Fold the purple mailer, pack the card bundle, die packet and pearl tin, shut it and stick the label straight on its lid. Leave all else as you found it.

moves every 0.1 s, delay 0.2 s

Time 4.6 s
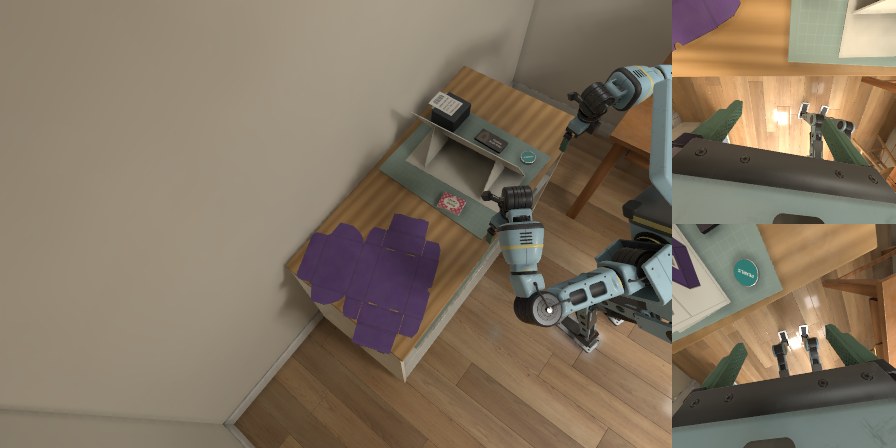C563 R655845485499600500581501559110e729804506 L583844403500600500581500559110e591818332

hold
B499501500
B498504500
B496509500
B494513500
B492517500
B491521500
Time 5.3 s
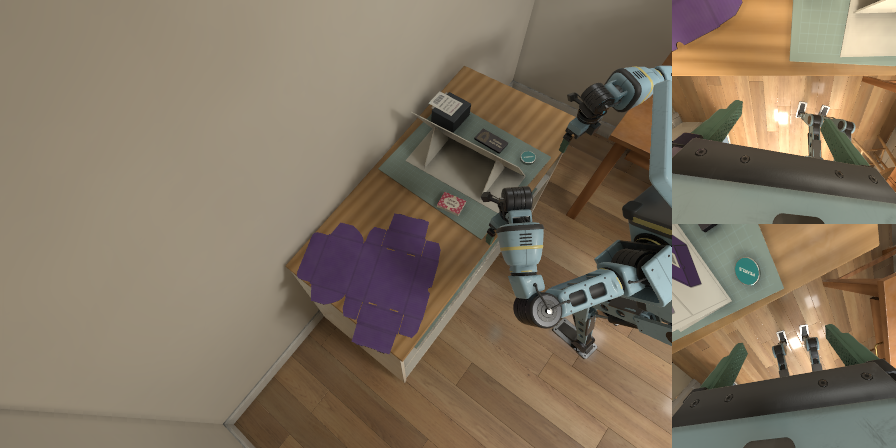C563 R654845481499600500581501559110e728804502 L582844400500600500581500559110e589818329

B489525500
B488528500
B486530500
B485532499
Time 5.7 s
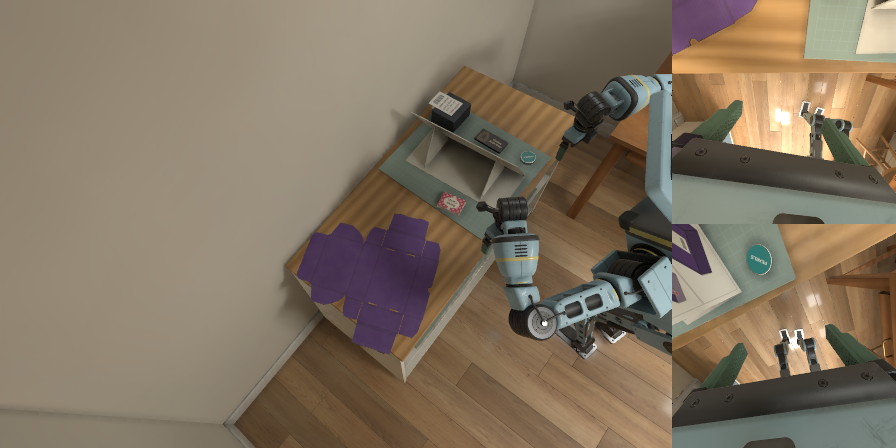C563 R649845473499600500581501559110e722804492 L577844391500600500581500559110e584818318

B484534499
B484536500
B484537500
B483537500
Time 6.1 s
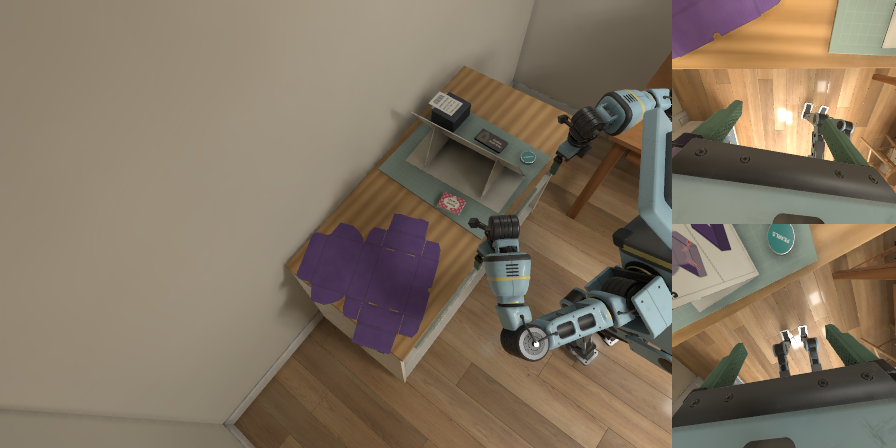C563 R641845459499600500581501559110e714804478 L569844377500600500581500559110e576818304

B483536500
B484536500
B484535500
B485533500
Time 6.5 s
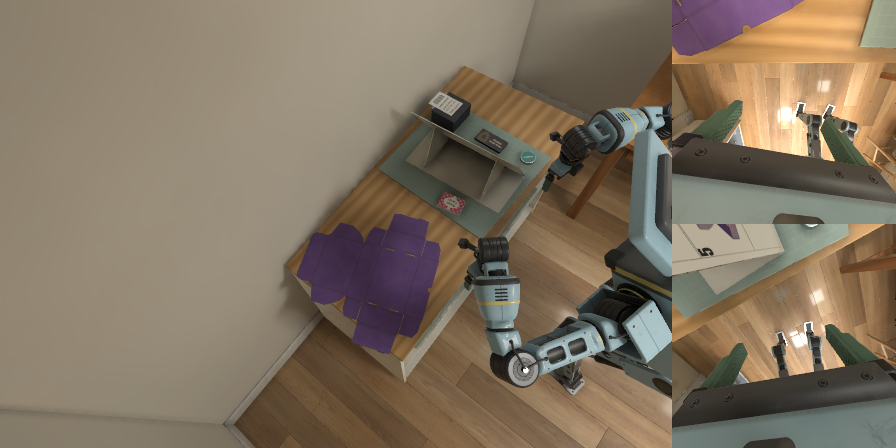C563 R631845441499600500581501559110e705804462 L559844359500600500581500559110e567818288

B486531499
B487529499
B488526500
B490523500
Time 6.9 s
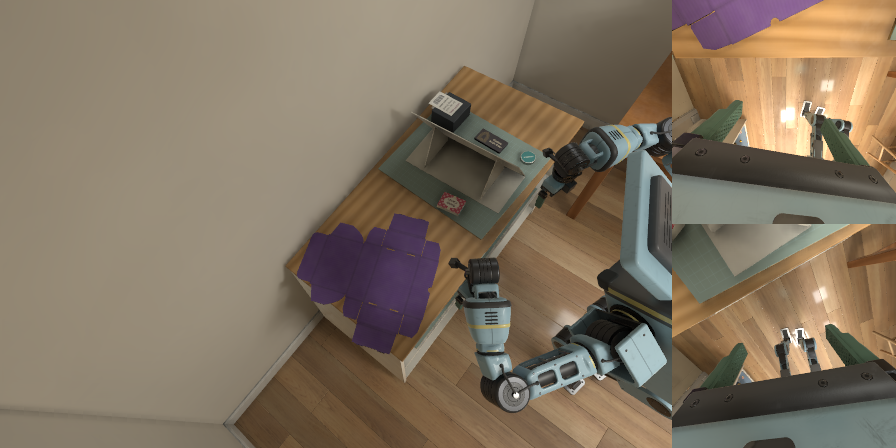C563 R624845428499600500581501559110e698804448 L551844346500600500581500559110e559818275

B492519500
B493515500
B495511500
B497507500
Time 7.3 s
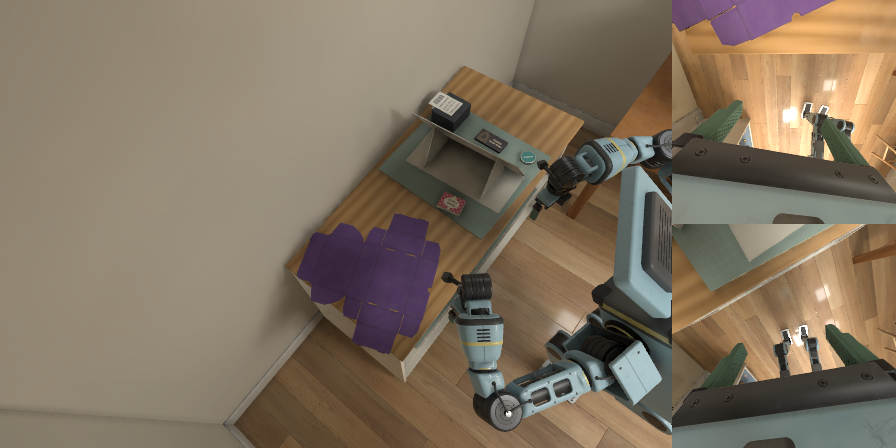C563 R619845419499600500581501559110e693804440 L546844338500600500581500559110e554818267

hold
B500501500
B501503500
B502506501
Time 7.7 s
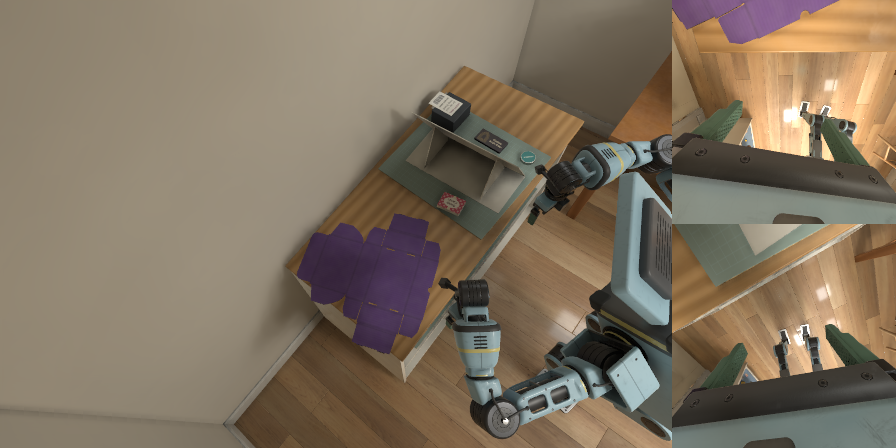C563 R618845418499600500581501559110e692804438 L546844336500600500581500559110e553818265

B503509502
B504512502
B504514502
B505516502
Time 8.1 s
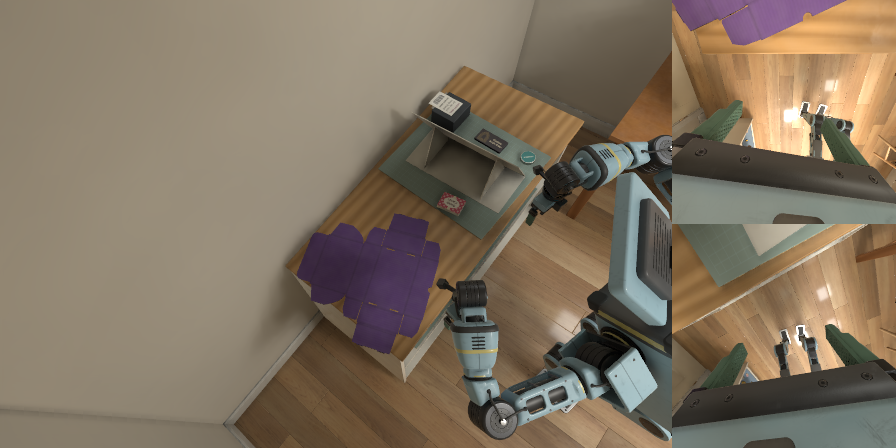C563 R615845416499600500581501559110e687804437 L543844334500600500580500559110e550818263

B506519502
B507521503
B507522503
B508524503
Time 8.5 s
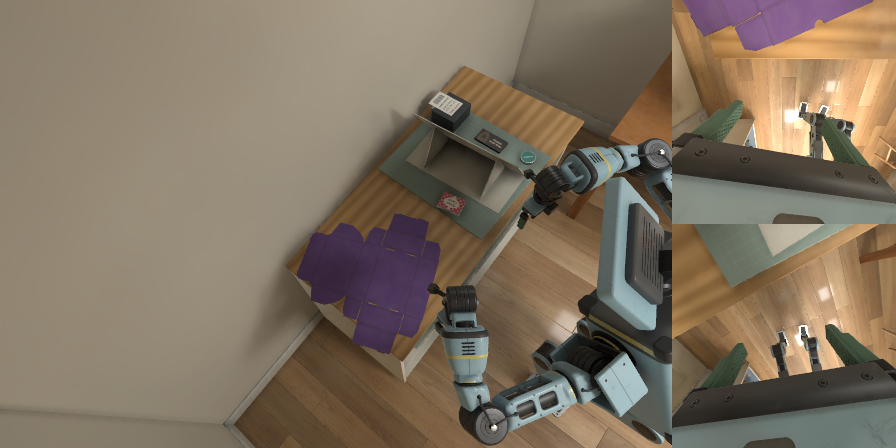C563 R605845413499600500580501560110e679804434 L534844330500600500580500560110e542818260

B509527504
B509528504
B510530504
B511532505
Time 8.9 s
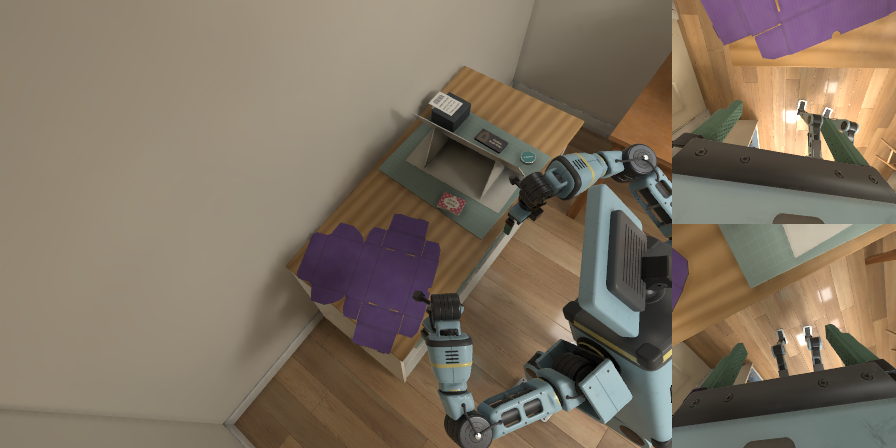C563 R592845408499600500579501561110e666804431 L522844325500600500579500561110e531818254

B511533505
B511535505
B511536505
B512536505
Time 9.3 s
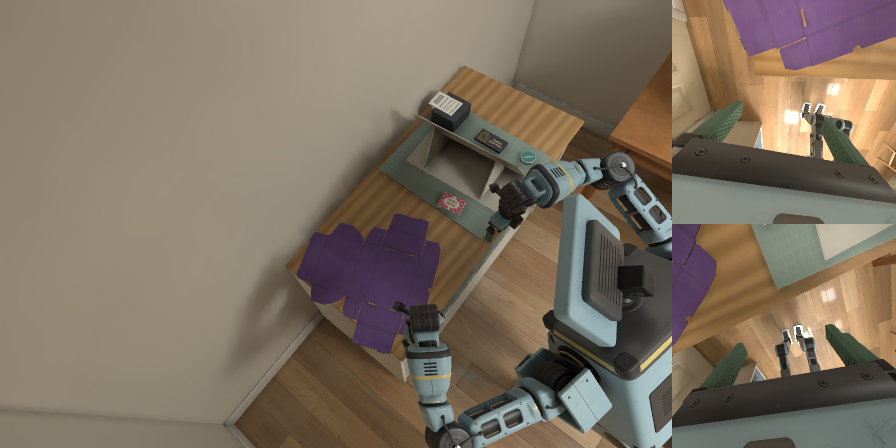C563 R578845403499600500579501562110e649804425 L509844318500600500579500562110e517818247

B512537505
B512538505
B513539506
B513539506
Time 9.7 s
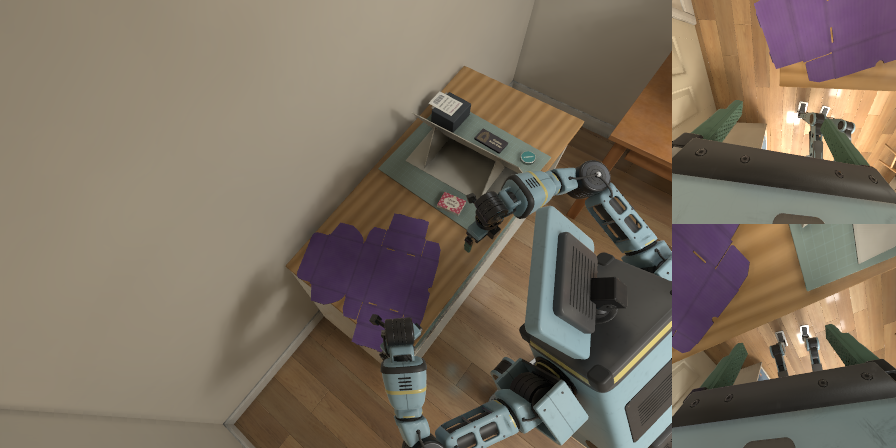C563 R558845394499600500577501563110e631804419 L490844309500600500577500563110e502818239

B513539506
B513539505
B513539505
B512539505
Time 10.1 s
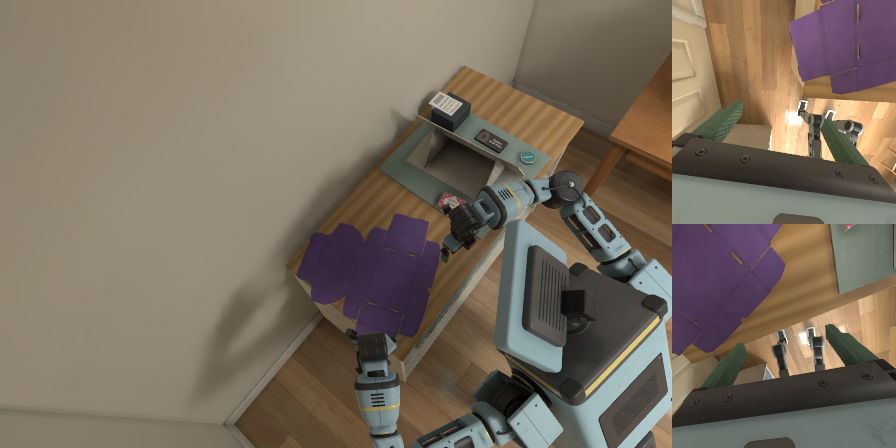C563 R542845387499600500576501564110e611804412 L475844301500600500576500565110e486818229

B512539506
B513538506
B512536505
B512536505
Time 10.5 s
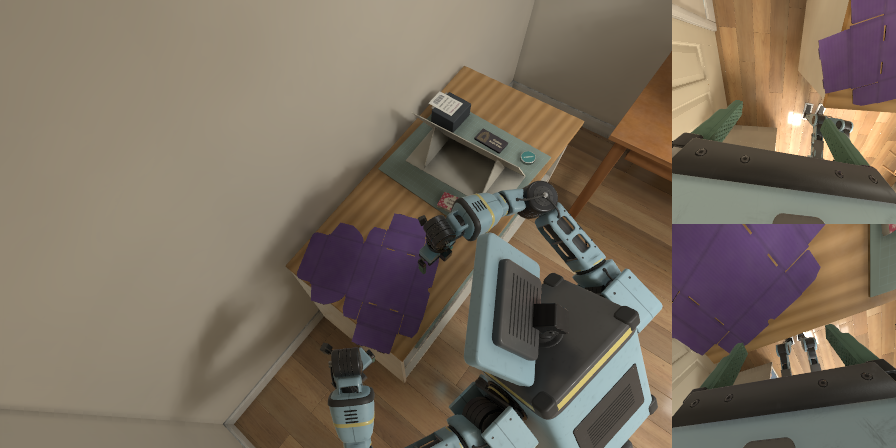C563 R521845378499600500575501566110e593804405 L456844290500600500575500566110e470818220

B512535505
B511533505
B510533504
B510531504
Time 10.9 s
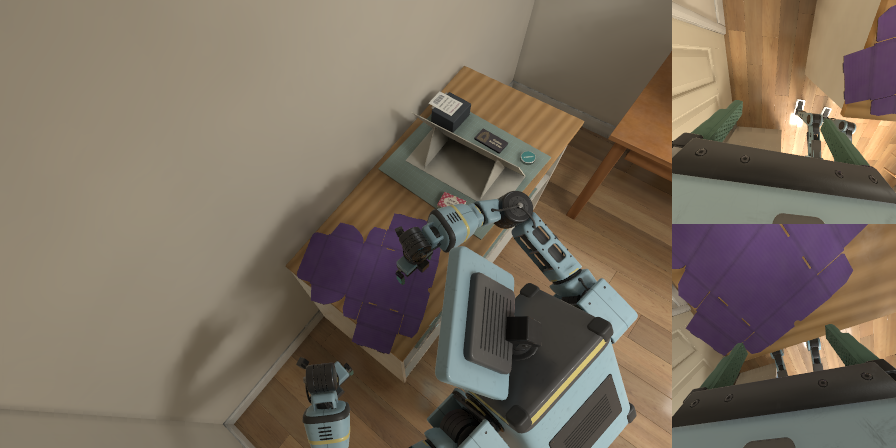C563 R504845370499600500574501567110e576804399 L441844281500600500574500567110e456818212

B510529504
B509528504
B508526504
B508523504
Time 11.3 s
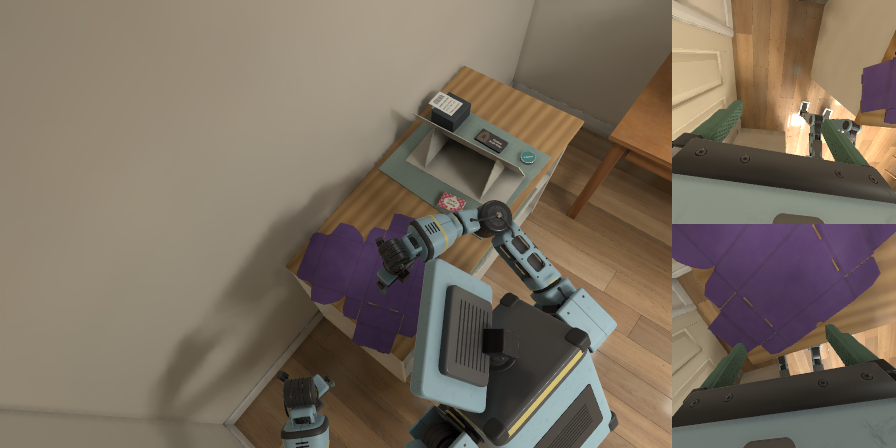C563 R491845363499600500573501568110e562804393 L428844274500600500573500568110e444818204

B507521503
B506519502
B506517502
B505515502
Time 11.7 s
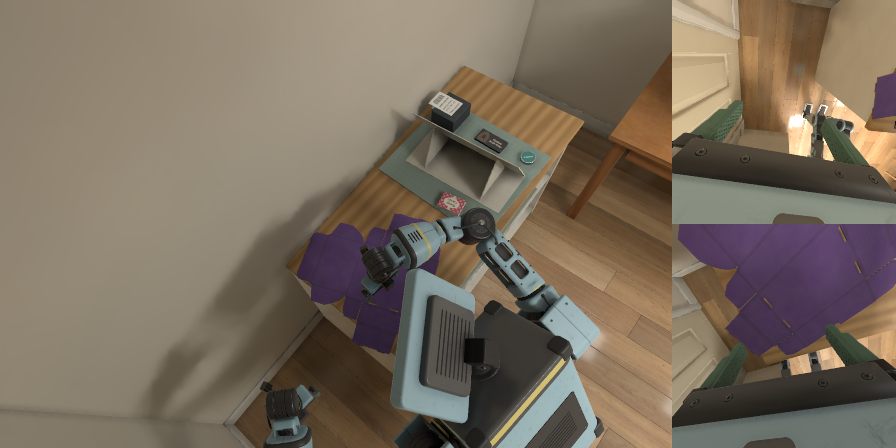C563 R480845358499600500573501569110e551804388 L419844268500600500573500569110e436818199

B504512502
B503510502
B502507501
B501505500
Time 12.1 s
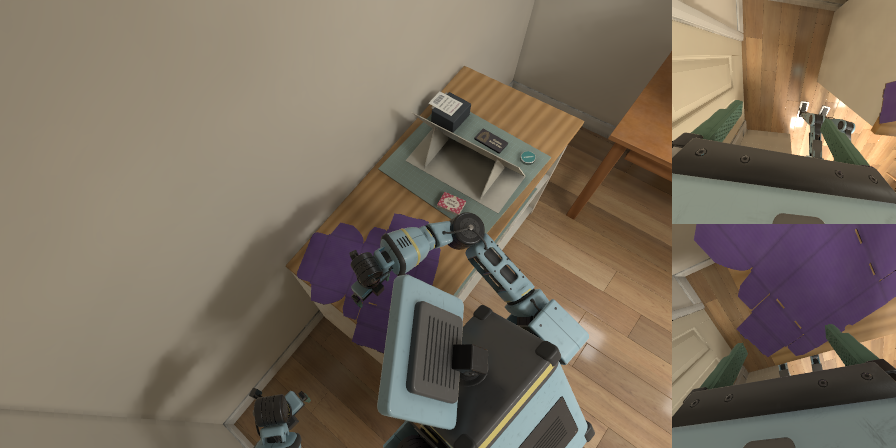C563 R475845355499600500572501569110e545804386 L414844265501600500572500569110e430818195

hold
hold
hold
hold
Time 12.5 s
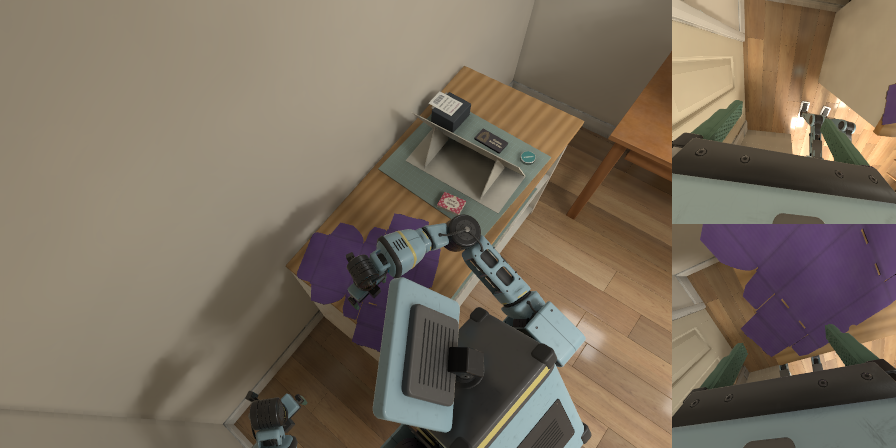C563 R473845354499600500572501569110e544804385 L412844264500600500572500569110e429818195

R499500499499500500500
R499501496498500501500
R498502493495500501500
R497502490493501502500e502502502
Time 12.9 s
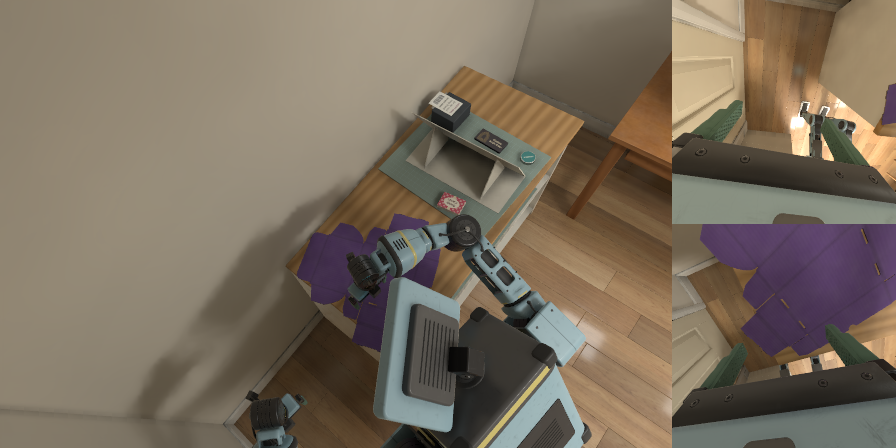C563 R473845354499600498572502569110e544804385 L413844264500600500572500569110e429818195

R495502486491501503500e502502502
R494501483488501503500e501503502
R494500480486502504500e502503503
R493498478484503504500e503505504
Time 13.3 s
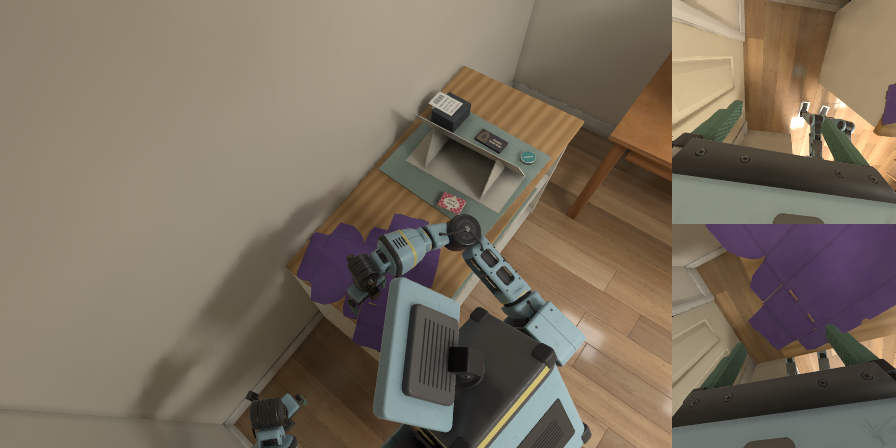C563 R472846348496599484573514567110e544805386 L413844264500600500572500569110e429818195

R492496476482504504500e503509505
R490493474480505505500e503508505
R489488473478506505500e504507505
R488484473476507505500e505510506
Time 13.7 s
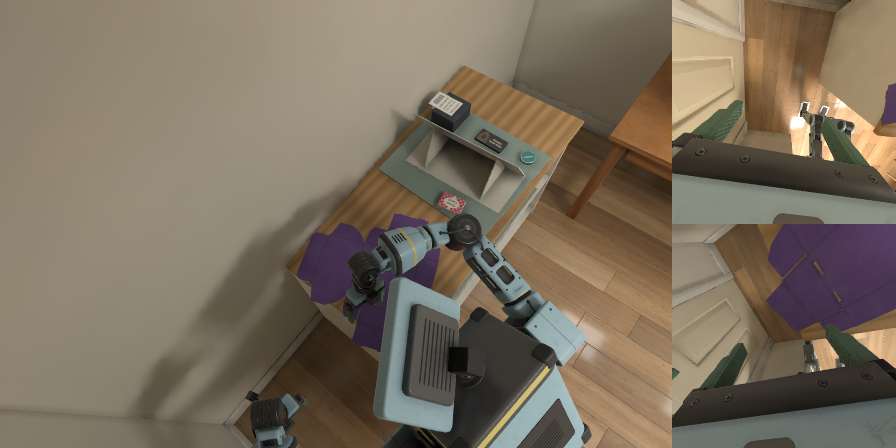C563 R468844337489590458575535556110e545808388 L413844264500600500572500569110e429818195

R487480474474509505500e504510506
R485475477472510504500e504512506
R483470482471512503500e505512506
R481467489469514502500e505512506
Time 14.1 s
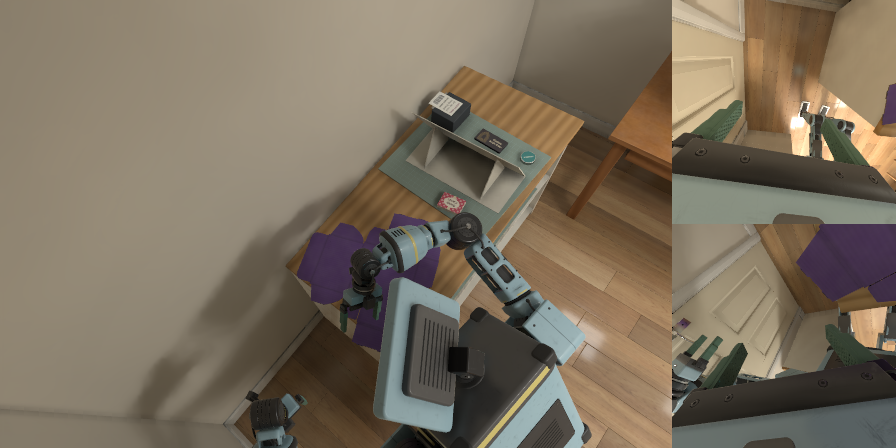C563 R463835325477567429578556527110e547812390 L413844264500600500572500569110e429818195

R479463496467516502500e506514507
R477462504467518500500e507514507
R476462513467519498500e507513506 Le501497499
R474466523466520497500e507514506
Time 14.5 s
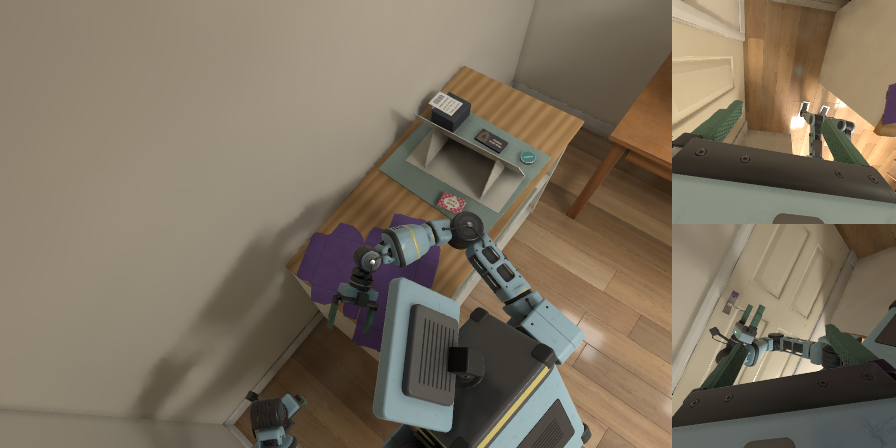C563 R454819323458527413580556479110e550818393 L413844264500600500572500569110e429818195

R474470534465522494500e507514506
R474476544464523492500e508515506
R475486552465523490500e510517506
R476497559465524487500e508516505
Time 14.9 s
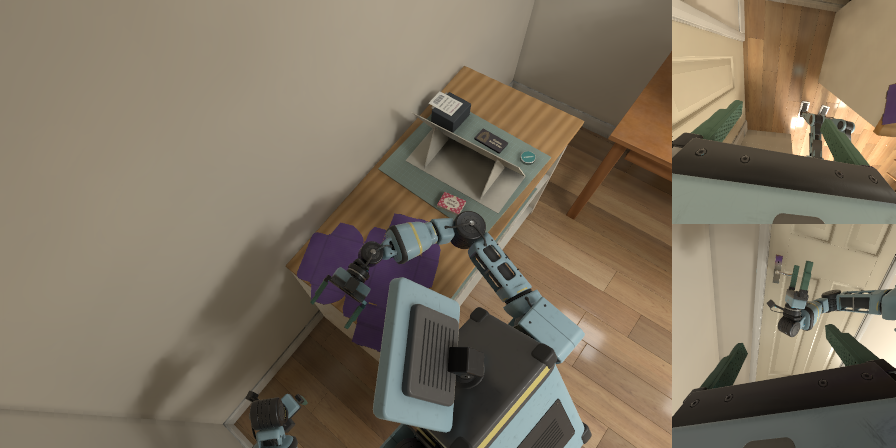C563 R442805336432490427570523432110e553823396 L413844264500600500572500569110e430817195

R480507562467524486500e510514505
R485518564469524484500
R489528564471524482500
R495534561474524482500e510508504
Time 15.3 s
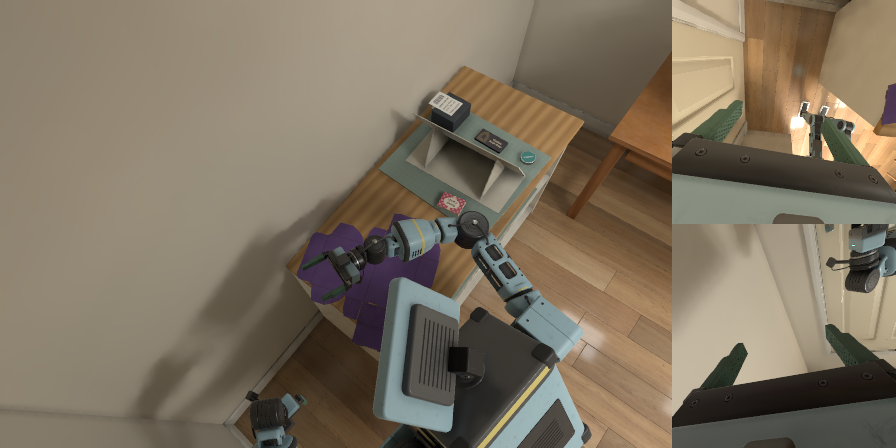C563 R432808363408483465539469413110e557829398 L413844264500600500572500569110e430818195

R501539558477524481500e508508503
R507542554480523479500e509503503
R514542551482522479500e509498503
R521545550483522479500e509498503
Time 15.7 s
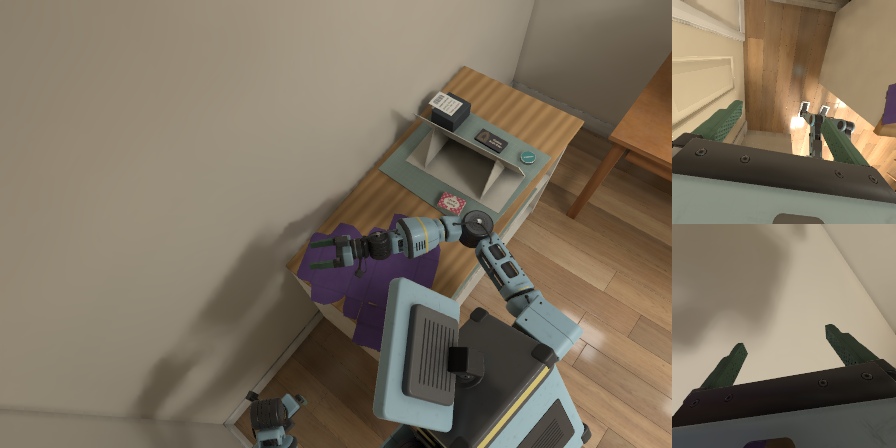C563 R430825389400507502494435425110e561832400 L413844264500600500572500569110e430818195

R527543549484522479500e507498502
R534544548483522478500e507499502
R540541547483522478500e508498502
R544539544483521479500e508497502 Le499504502
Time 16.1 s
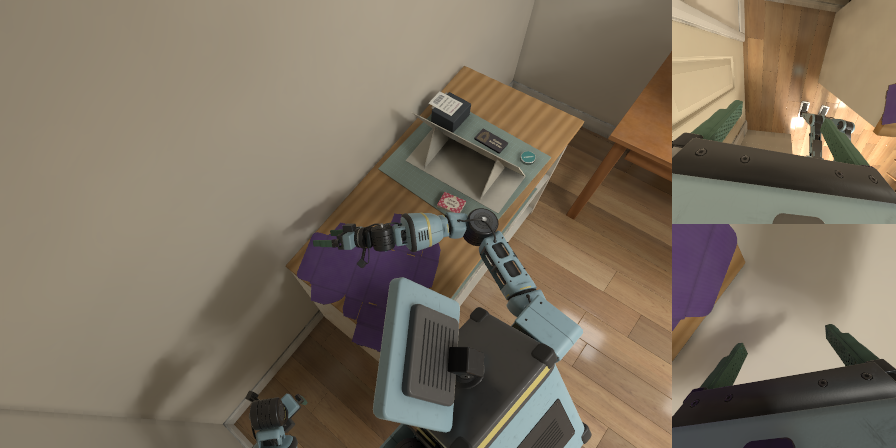C563 R439842409411539525454428447110e565831402 L413844264500600500572500569110e430817194

R547534538482519480500e508498502
R550531532481517480500
R551526525480515482500
R550523516480513483500
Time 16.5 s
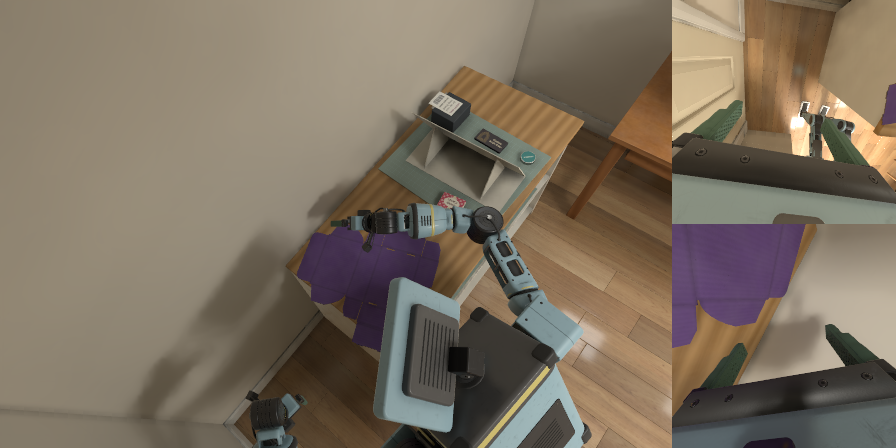C563 R458859428439572533421440484110e569830403 L412844264500600500572500569110e429818195

R546518509480511485500
R543513504481509487500
R540510499481507488500
R535506496482505490500
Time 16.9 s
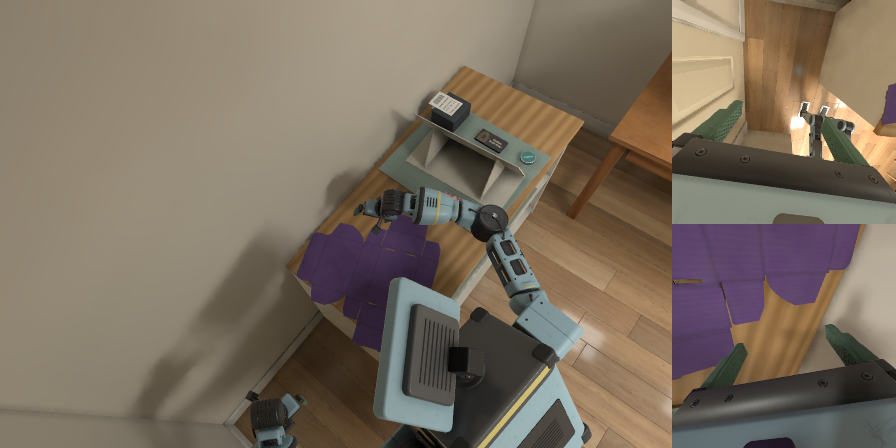C563 R479868435465592517408463515110e572830404 L413844264500600500572500569110e429818195

R532503495483504492500
R528501494485503493500
R525499493486502494500
R521497493488501495500
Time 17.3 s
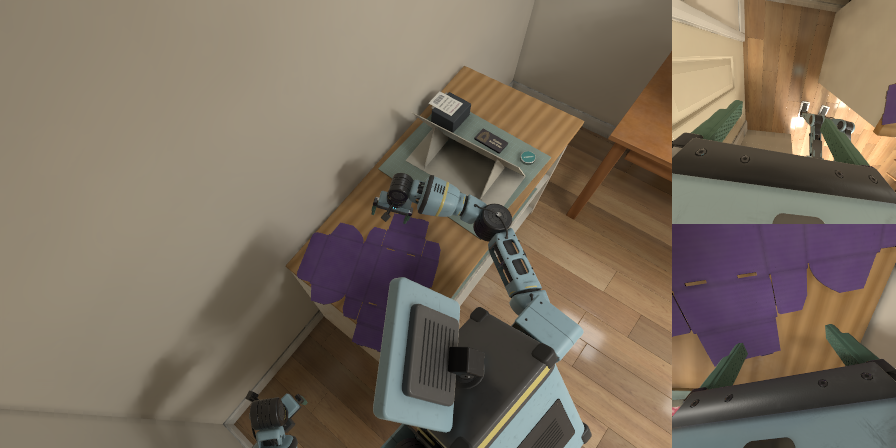C563 R496870434482598492406485530110e574830404 L413844264500600500572500569110e429818195

R517497494490501496500
R514497495491501497500
R511498496493500498500
R508498497495500499500
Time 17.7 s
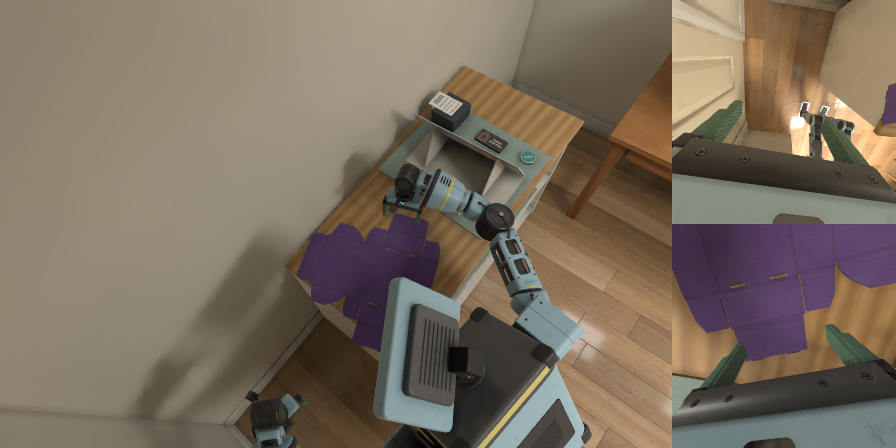C563 R504869432488597478406496533110e575831404 L413844264500600500572500569110e429818195

R505498498497500499500
hold
R500500500
R500500500
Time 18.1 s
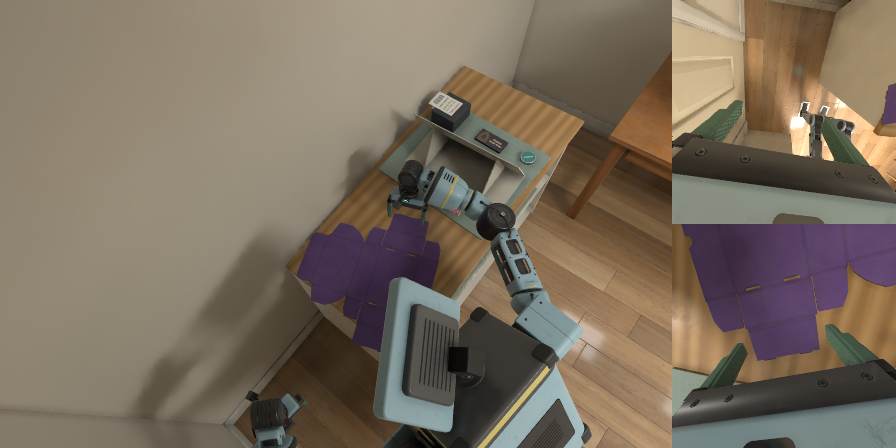C563 R507868431490595471406500533110e576831405 L413844264500600500572500569110e429818195

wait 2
R500518500499500500486e503504500 L510506520501497501460
R500533500e504512500 L520511540503493502460
R501525501 L525513547503492502460e489493530
L524512546504493501465e490493532
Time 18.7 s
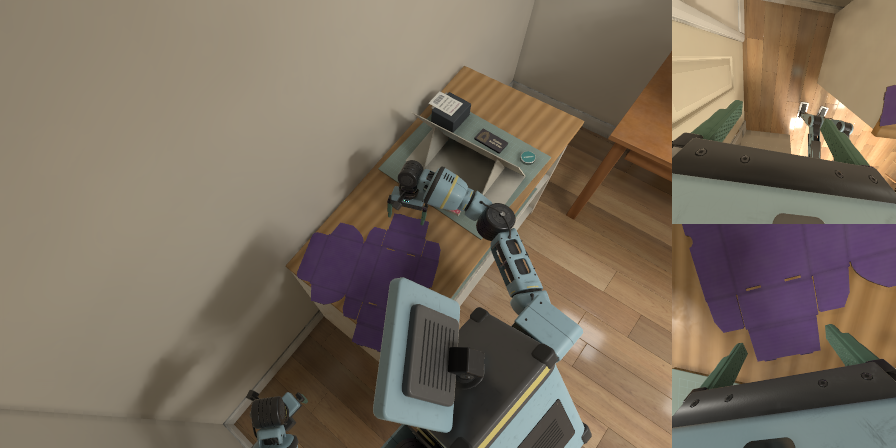C563 R507873430490595471406501533101e577833405 L415846270499600501570500572102e427816200

R500500500 L524513545504493501500e492489534
L524513546504492502500
L524513546504492502500
L524512547504493502500
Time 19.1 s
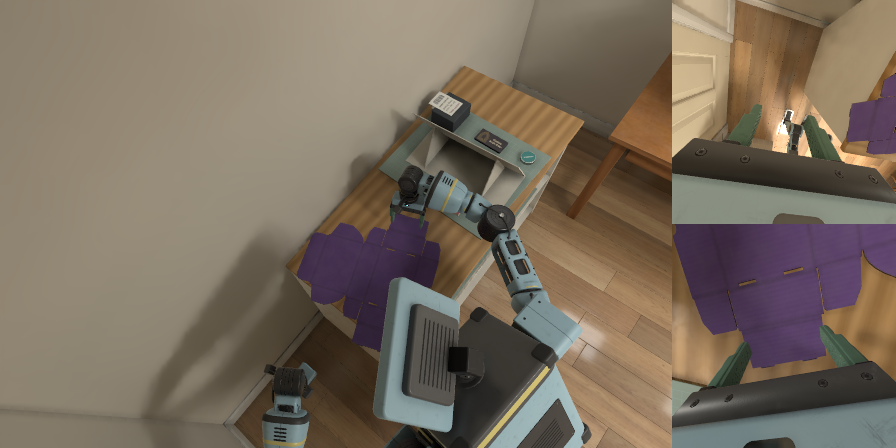C563 R507877431490595470406500533096e577834405 L426852293495600506560498580060e423812215

L524512546504493502500
L524512546504492502500e501492544
L523512545504492501500e504493544
L524512545504493501500e507495546
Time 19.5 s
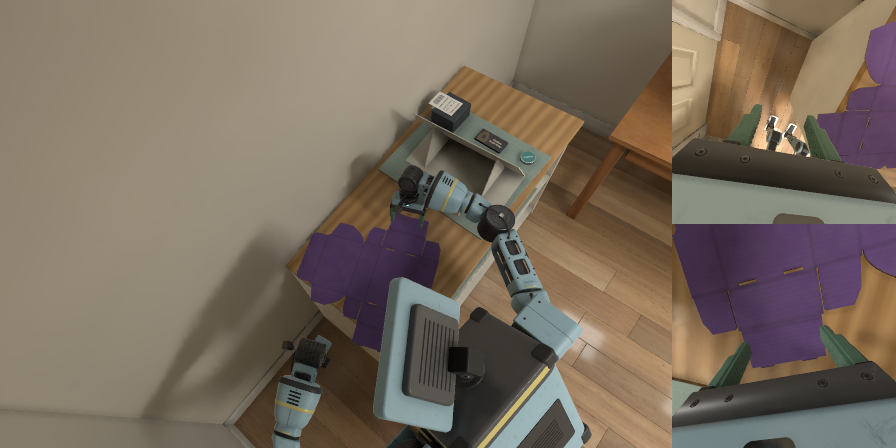C563 R507877431490595470406500533096e577834405 L436858314491599510550496587060e421809235

L524513545504493502500e510497548
L524513545504492502500e513498548
L523513545504492502500e515500546
L521516543503493502500e517504545
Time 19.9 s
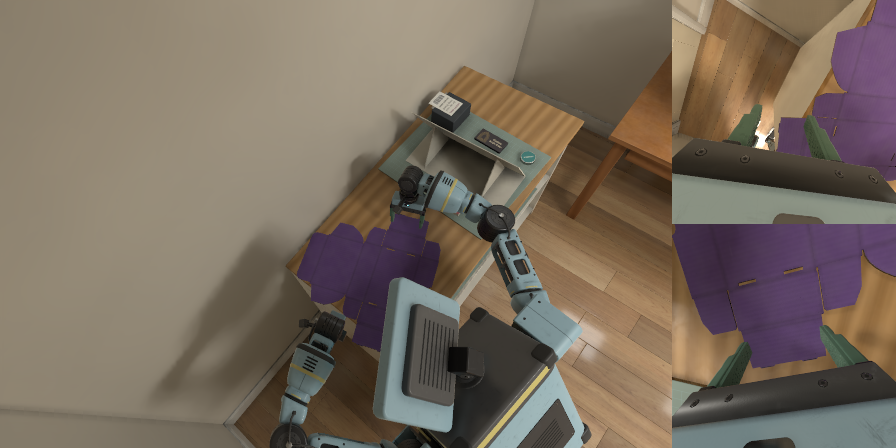C563 R507878431490595470406500533096e577834405 L444863333487598513541493591060e424807256

L516527534502496501500e513511535
L509536524
L503525512
L500508504501500500500
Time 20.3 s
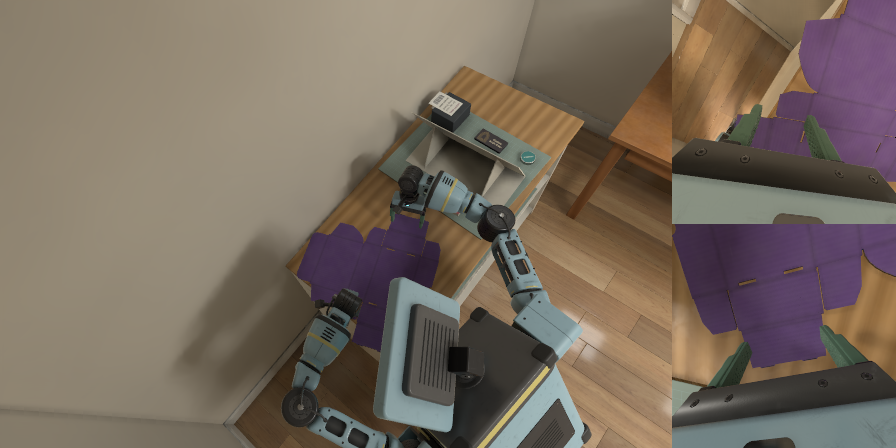C563 R507877431490595470406500533096e577834405 L451873350484598515533491594060e429811273

hold
hold
hold
R499516499
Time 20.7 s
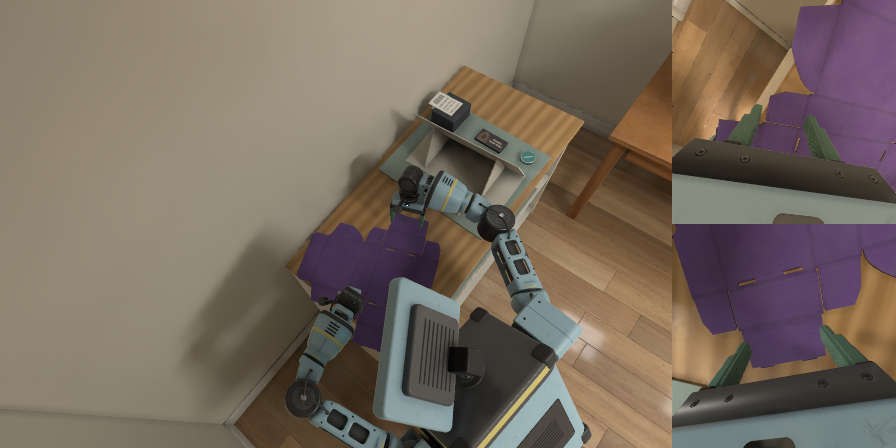C563 R507877431490595470406500533096e577834405 L452877352484597516533490594060e429813274

R499531499500501500500 L500500499
R500534499
R500528500 L500500501
R500516500 L499500505500503500500
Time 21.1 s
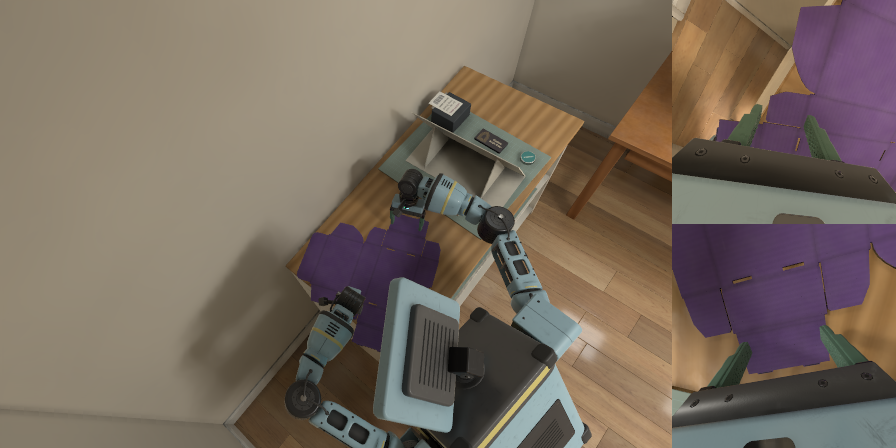C563 R507888430490595470406501534096e577839404 L452877352484597516533490594060e429813273

R501516500 L498501511500507500500
R505516498500502500500 L497501514500509500500
R510516496500504500500 L497500514500509500500
R517516492499507500500 L498499513500508500500
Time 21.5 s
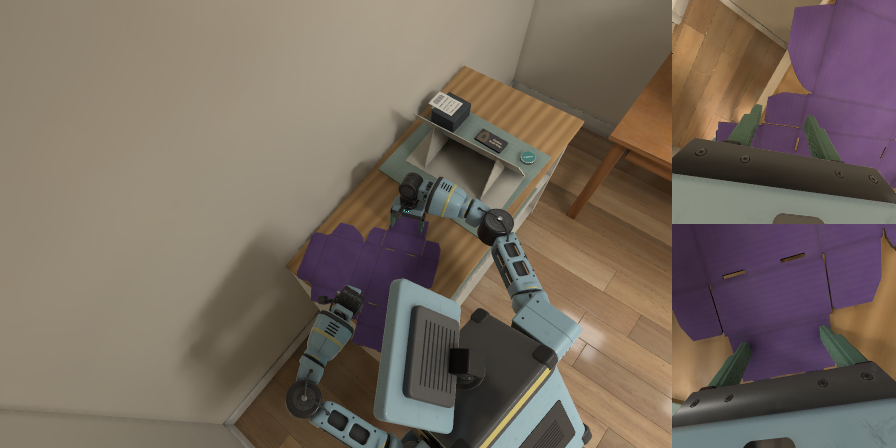C563 R507888430489595471406500534095e578840405 L451877355485597517541490591060e430814275

R523516490499510500500 L499498513500508500500
R525516489499511500500e538506500 L499499513500508500500
R525517488500511500500e538504499 L498500513500509500500
R525517487500511500500 L498500513500509500500
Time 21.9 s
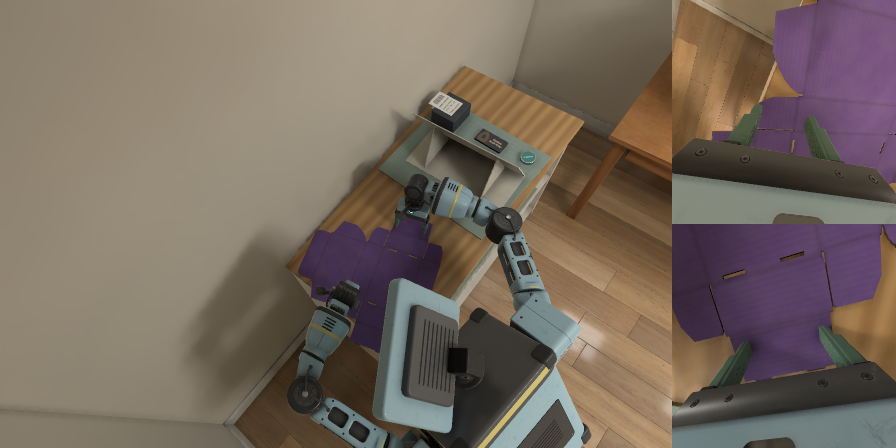C563 R513888428486595472410500544094e589840406 L449876359487597519551490585060e431815278

R525517486499510500500 L498499512500508501500
R523517487499510500500 L499499508
R522517487500509500500 L500500504500501500500
R518517488500507500500
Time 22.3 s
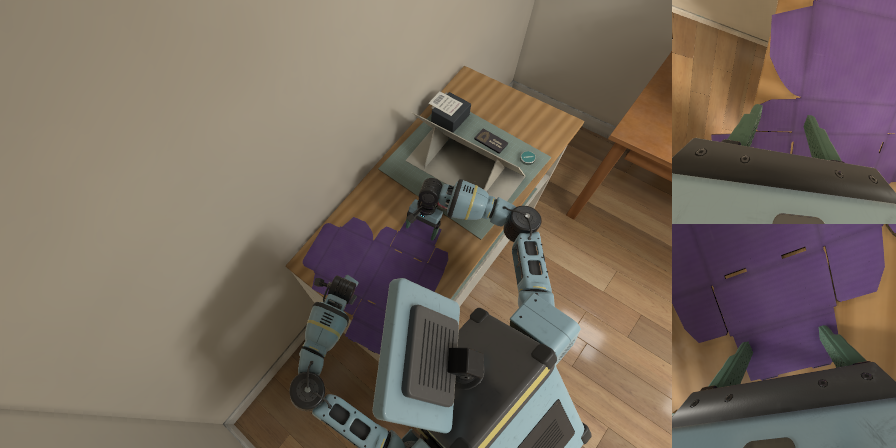C563 R522888424482595475419500558094e603840405 L448876364489597520561490578060e432816280

R514517491500505500500
R509516494
R506516496500501499500
hold
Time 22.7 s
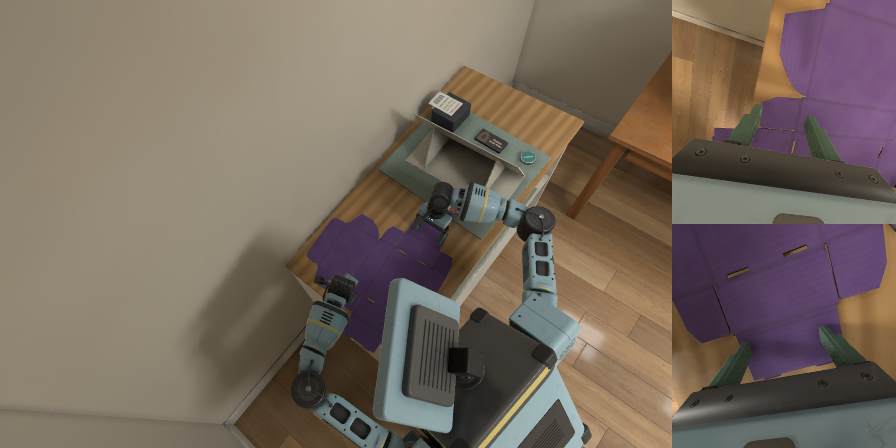C563 R527888421479595476423499564094e609840404 L448876365490597520561490578060e432816280

hold
hold
hold
L500500502
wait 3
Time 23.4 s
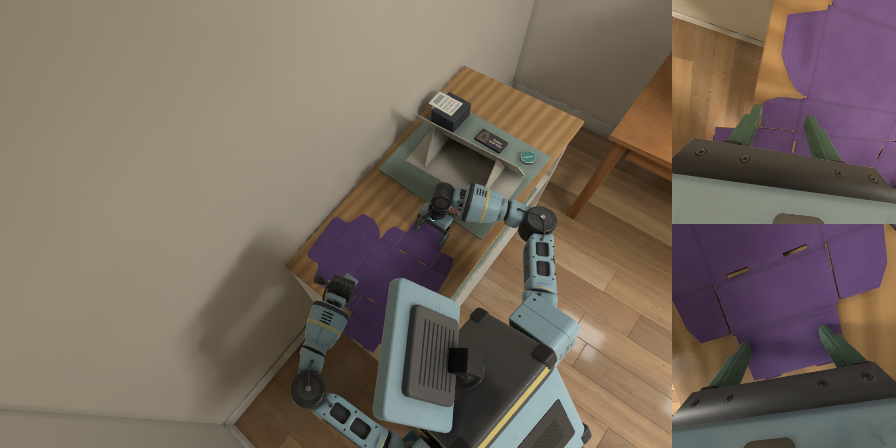C563 R527888421480595476423500564094e609840404 L448876365489597520561490579060e432816280

L503517495500497500500e498502498
L504533489500495500500
R504516497 L503532492
L502523499499499500500
L504512506
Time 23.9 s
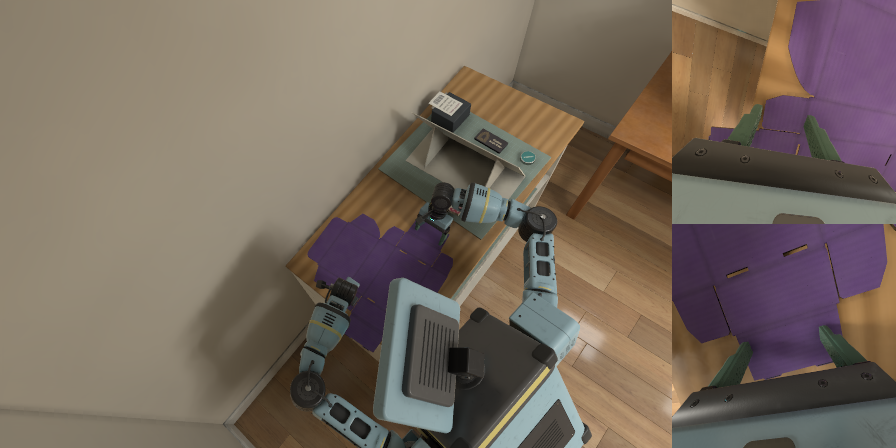C563 R527888421480595476424500564094e609840404 L449886362489597520558490581060e431820279

L507504509
L507502509
L504500506
L503496505501500498500
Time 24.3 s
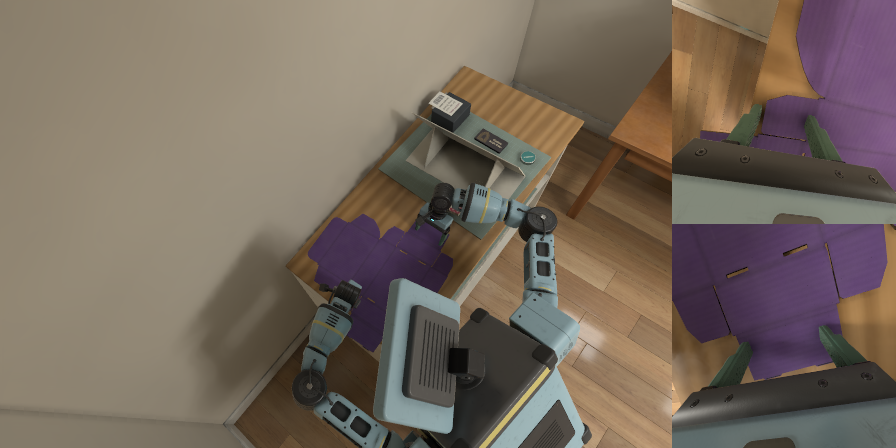C563 R527888421480595476424500565094e609840404 L451889363487598518557492582062e433821282

L504491505500501497500
L505486505500501496500
L506484506502501494500
L507482508505501490500
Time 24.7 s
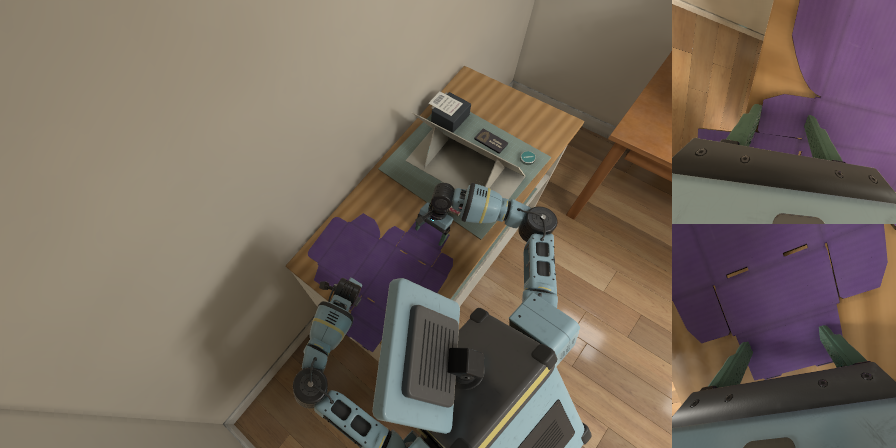C563 R527888421480595477424500565094e610840404 L451886364490598517557491582062e433821282

L509479510507501487500
L512478514508502485500e494500491
L511480513509502484500e493505491
L498491500510502484500e483516476
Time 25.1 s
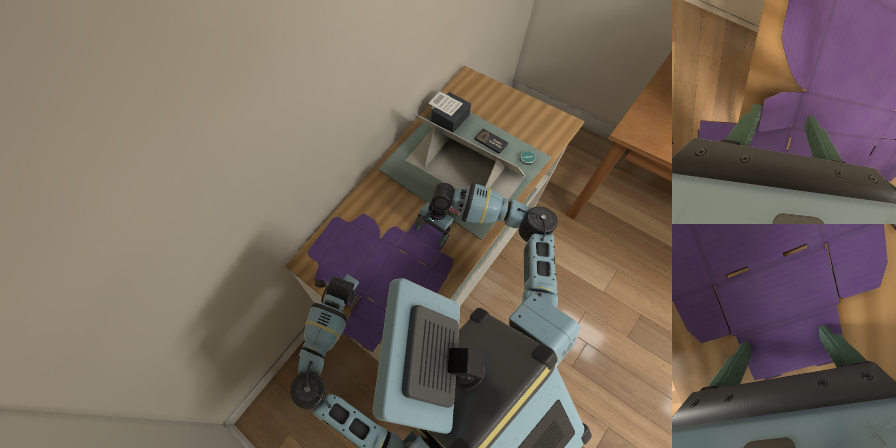C563 R527888421480595477424500565094e610840404 L452878366504597525556478580062e430820278

L483505485510502485500e476522462
L480520484509502488500
L487529493508501491500
L500522507505501495500
